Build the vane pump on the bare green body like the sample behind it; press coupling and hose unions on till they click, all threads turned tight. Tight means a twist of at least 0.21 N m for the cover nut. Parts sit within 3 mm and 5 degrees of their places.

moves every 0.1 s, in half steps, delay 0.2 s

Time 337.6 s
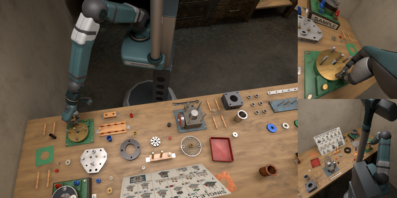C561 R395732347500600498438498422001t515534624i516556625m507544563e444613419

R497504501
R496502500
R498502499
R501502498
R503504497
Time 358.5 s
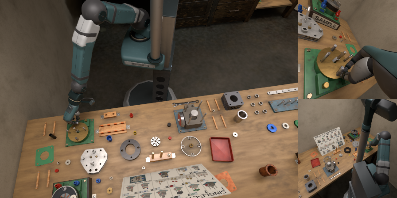C561 R395735348496600494439493421000t515538623i517552624m507544568e444614418

R499496502
R497482503t500499500i500501500m500500502
R497468503t500493501i499509501m500499505
R499460502t499491501i498513501m500500504
R499462502m500498504
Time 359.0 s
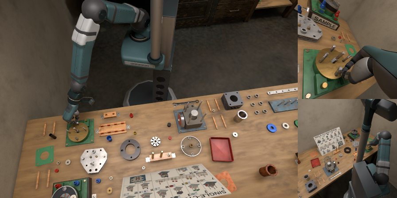C561 R394731348496600494439493421000t516537623i517553624m507544568e444612420

R500476500m500499504
Rt500498501
hold
Rm499501501
Ri500501500
Rt500494501i500509502m499501507
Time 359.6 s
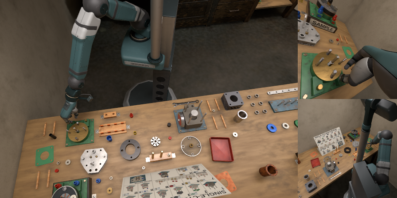C561 R394726348496600495439493421009t515529625i515564625m506543573e446609422

Rt500480502i499523503m499507527
Rt500467500i502531500m498532545
Rt500466497i505530497m499556542
Rt500477496i505520496m499551523
Rm500533506
Ri502503499m500515500
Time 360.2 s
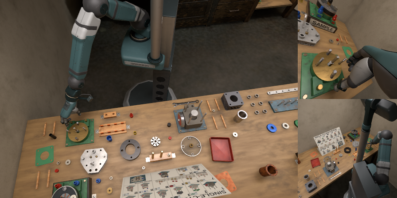C561 R394726348496600494439493421069t515500626i517596627m505571620e446609422

hold
hold
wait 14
Rt500510502i500495501m500494500
Rt500518502i500488501m500488500
Ri500490500m500488500
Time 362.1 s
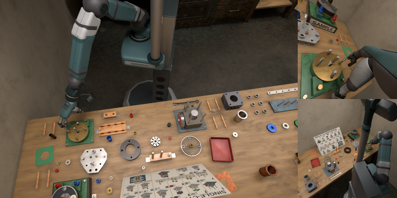C561 R394726348496600494439493421096t515488623i521604625m504606625e446609422

Rt500511500i500494499m500488500
Rt500510500i500494499m500488500
Rt500512500i500490500m500488500
Rt500512500i500490500m500488500
Rt500510500i500489500m500488500
